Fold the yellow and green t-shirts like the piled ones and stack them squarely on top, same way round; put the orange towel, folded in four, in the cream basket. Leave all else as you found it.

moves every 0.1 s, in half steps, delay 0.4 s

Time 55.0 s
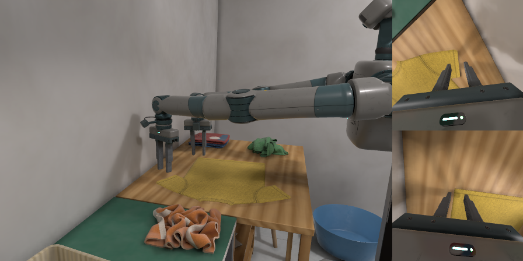C515 R506622595505600498597495477040e586551619 L471618532501600498428503569040e539542482

L527500486
L519500491
L512498495
hold
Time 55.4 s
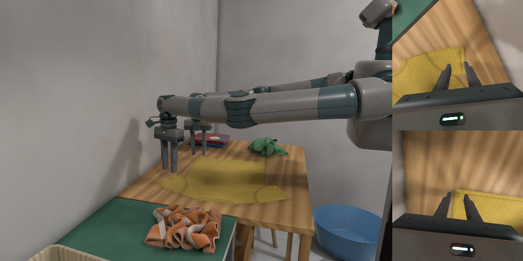C515 R506622595505600498597495477040e586551618 L476617529502600497428503569040e537543471

hold
hold
hold
R506498498 B501500500
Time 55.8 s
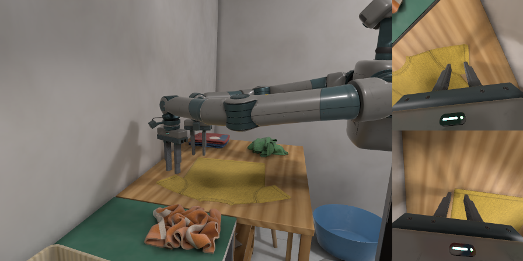C515 R506622595505600498597495477040e586551618 L479617527503600497428505569040e536544467

R512498497 B504500500
R518498495 B508500500
R525498492 B511500500
R529500490 B513500500
R533498490 B513500500
R535498489 B513500500
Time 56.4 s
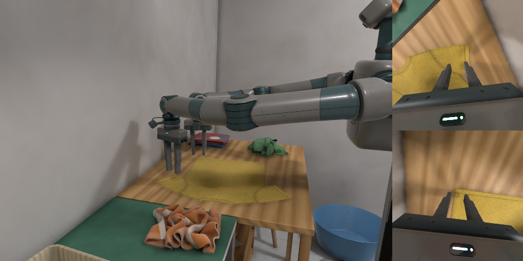C515 R506622595504600498597495477040e586551619 L479617527503600497428505569040e535544467

R533498490 B511500500
R527498492 B509500500
R521498494 B505500500
hold
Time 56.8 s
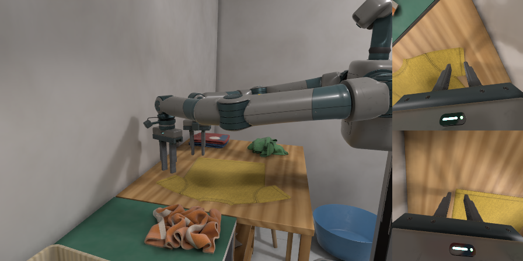C515 R505622596504600498597495477040e583552624 L474617529504600497428505569040e531544469

hold
hold
hold
hold
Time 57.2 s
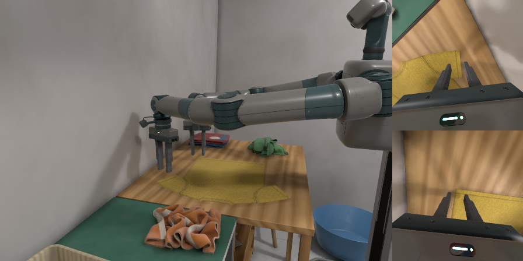C515 R505622596504600498597495477040e582553629 L470617530504600497428505569040e527544469

R502506500 L502516498
R502512500 L504530498
R502518500 L504544498
R502520498 L502546498
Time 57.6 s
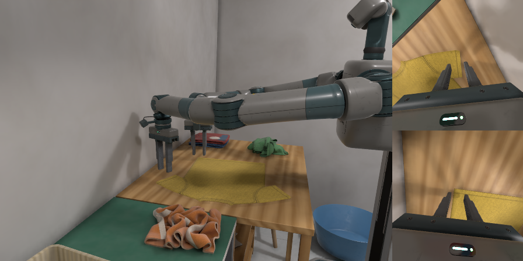C515 R506622595505600498597495477040e582553629 L471617530503600497428505569040e527544470

R502514498 L502534498
L502520498
hold
hold
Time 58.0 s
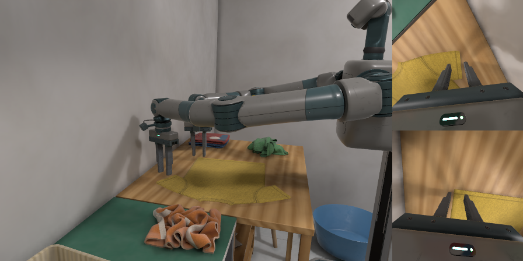C515 R506624596505600498597495477040e583554629 L471621530504600497428505569040e527546470

hold
R502500500
R502502500 L502500498
R502504500 L504502498
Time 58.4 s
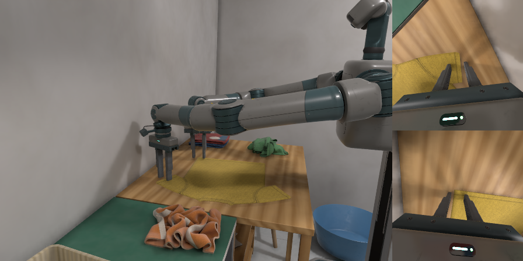C515 R506626595505600498597495477040e583555629 L471626530504600497428505569040e528549471

R502506498 L504504498
R502506498 L504506498
R504506498 L502506498
R504506500 L502508498
R504506500 L502506500
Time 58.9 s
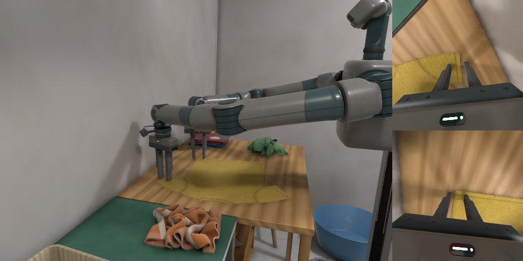C515 R506626596505600498597495477040e583556629 L471626530503600497428505569040e528549471

R502506500 L504506500
R502506498 L504506498
L504508498
R502504498
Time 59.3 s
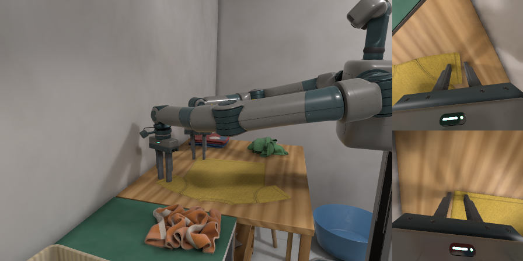C515 R506627595505600498597495477040e583556628 L471627530503600497428505569040e528549471

hold
hold
R504504498500500500487 L506508496500500500487
R510504497 L511506491
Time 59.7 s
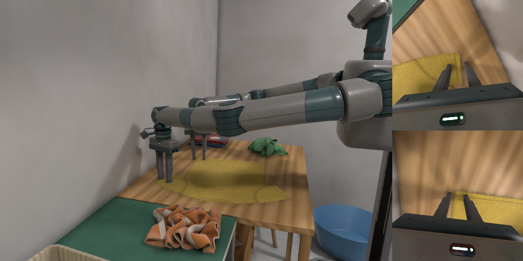C515 R507628595504600498597495477040e583556628 L471628530503600497428504569040e528550471

R512504497 L511506491
L511504491
hold
R506504498
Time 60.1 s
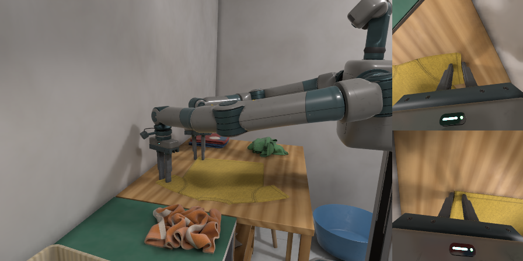C515 R507628595504600498597495477027e583556628 L471628530503600497428504569027e528550471

hold
hold
hold
hold
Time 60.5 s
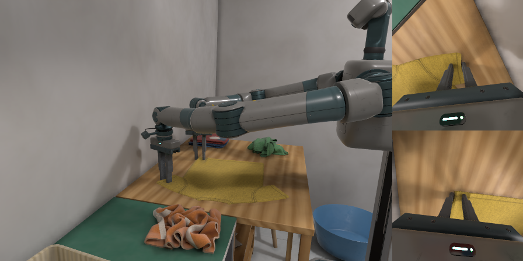C515 R508628595504600498597496477027e584557629 L472628529503600497428504569027e528550469

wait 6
R504504498500500500490 L502504496500500500490
R508504497500500500490 L506506494500500500490
R512504497500500500492 L511506491500500500495
R512504497
R510504497500500500503
L506506494
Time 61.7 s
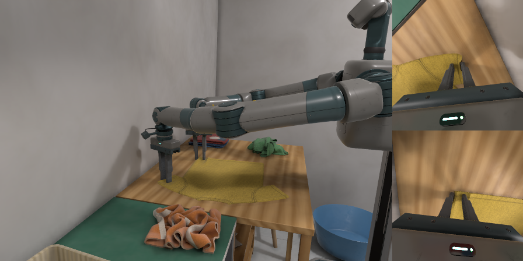C515 R508628595504600498597495477019e584557629 L472628529503600497428504569017e528550468

hold
hold
hold
hold
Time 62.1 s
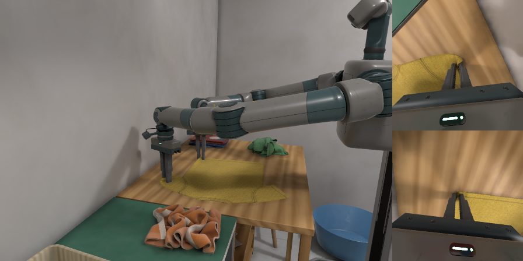C515 R509628595504600498597495477014e584557630 L473628528503600497428504570012e528550467

hold
R504504498500500500493 L504506494500500498494
R508504499500500500493 L507506492500500498494
R510504497 L507506492
L507506492
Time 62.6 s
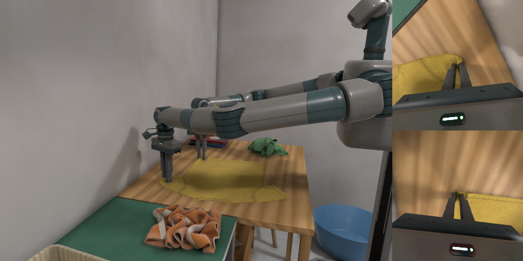C515 R510628595504600498597495477014e585557631 L473628528503600497428504570012e528550466

hold
hold
hold
hold
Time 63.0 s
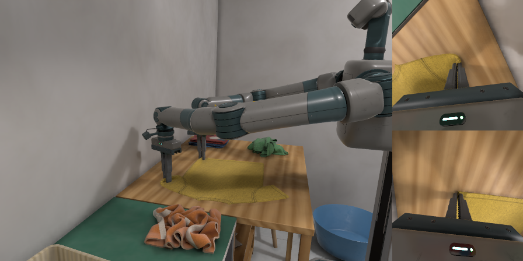C515 R510628594504600498597496477006e585557631 L473628527503600497428504570004e528550466

R504500500 L506494496500496502500
R504494498500500502500 L506480496500490502500
R506486498502500504500 L510460495502484504500
R508476499502500506500 L516440495504480504500
R510470497502500506500 L523430494504476506500
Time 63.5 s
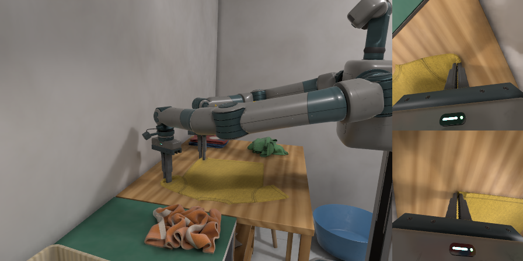C515 R511628594504600498597496477006e585557631 L474628527503600497428504570004e528550465

R512468497502500506500 L529428492504474506500
R514470497502500506500 L535432491504474504500
R516472497502500506500 L543438489504476504500
R518474495502500504500 L551442488502476504500
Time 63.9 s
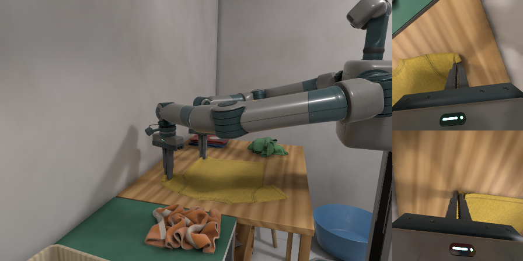C515 R511626594502600499597498477005e586557633 L475622527501600498423502563004e527548461

R521476494502500504500 L555448486502476504500
R523478494502500504500 L559454486502476504500
R525482494502500504500 L563460485502478502500
R527484494502500504500 L565466483504478502500
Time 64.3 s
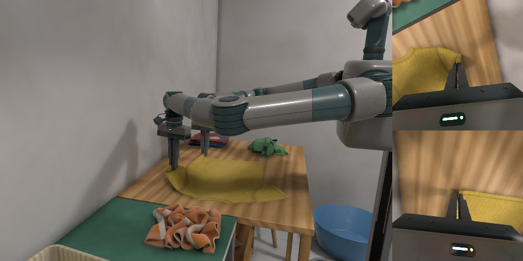C515 R513621594499600500597501477005e588555636 L480612525498600500414498552004e526544453

R527486494502500504500 L569472483504478502500
R529488494502500504500 L572480481504476504500
R529492492502500504500 L574486482502478504500
R529494492502500506500 L574490482502478504500
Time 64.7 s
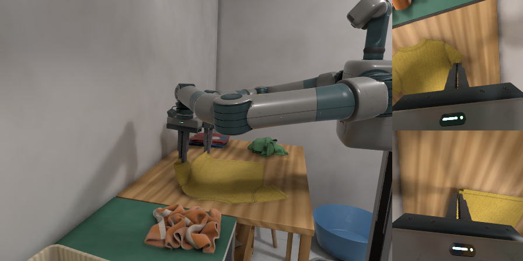C515 R516618593496600501597504477005e590554639 L490604523495600501408495540004e526541445

R529496492 L574494482504478502500
R529498492502500506500 L574498482504476502500
R529500492 L574502482504476502500
R527502492502500504500 L572510481504478502500
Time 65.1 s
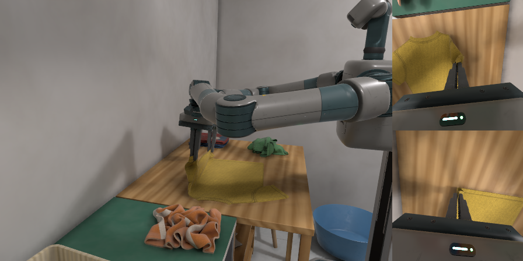C515 R521616592493600502597507477005e593554642 L501601520492600502404492528004e527541437

R527504494502500504500 L569516483504478502500
R523506494502500504500 L559520486504482502500
R518506495 L547518488502484502500
R512504497500500502500 L529512492
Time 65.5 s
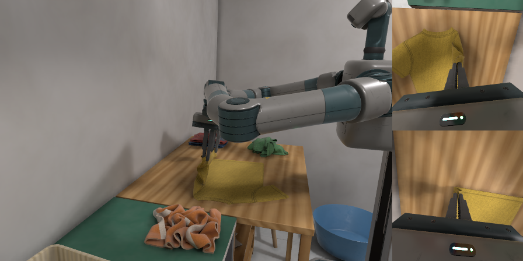C515 R524616591491600503597510477005e595554644 L511601518490599503402489517004e528542432

hold
hold
hold
hold
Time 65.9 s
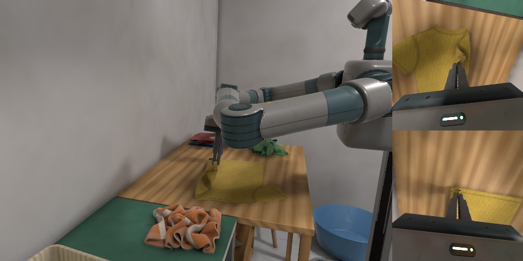C515 R528617590488599504597512477005e598555646 L521604515487599504401487505004e530546429

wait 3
R504498498502500504500 L510502497502496502500
R506500498502500506500 L520508496504492504500
R512504497503500510500 L533518492505488508500
R514506495505500514500 L543528491507484511500
R516510495505500516500 L545536489509480513500
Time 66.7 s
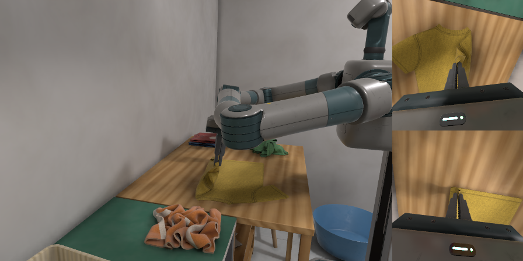C515 R529618590488599504596512477005e598556646 L522605515487599503401487504004e530546428

R516512495505500516500 L543542489509478513500
R514516497505500514500 L539548489509478513500
R514520497505500514500 L535552491509478513500
R512522497505500514500 L529556494511478513500
